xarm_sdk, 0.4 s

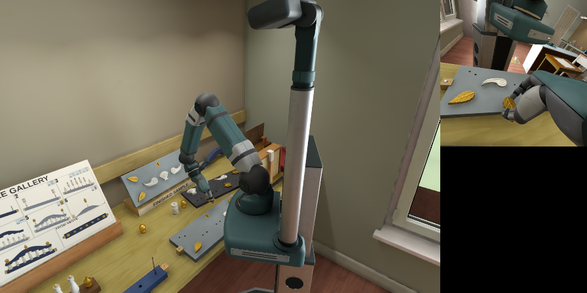R 286 -207 76, -30 -17 -94, -48 88 -1, 15, tips 15 25 124, 15 67 126, 7 44 64. Base. Camera -2 790 833, 20 -88 -42, -98 -21 -4
arm.set_servo_cartesian([285.8, -207.5, 75.6, -179.6, -20.0, -151.6])
arm.set_gripper_position(134)
arm.move_thumb(15.4, 25.4, 124.3)
arm.move_index(14.8, 66.6, 125.7)
arm.move_middle(6.7, 44.5, 63.8)
base.move(0.0, 0.0, 0.0)

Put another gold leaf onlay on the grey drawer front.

arm.set_servo_cartesian([329.4, -131.2, 76.0, -179.9, -21.4, -135.9])
arm.set_gripper_position(2)
arm.move_thumb(16.2, 40.8, 120.7)
arm.move_index(17.0, 51.3, 121.6)
arm.move_middle(6.6, 44.5, 63.7)
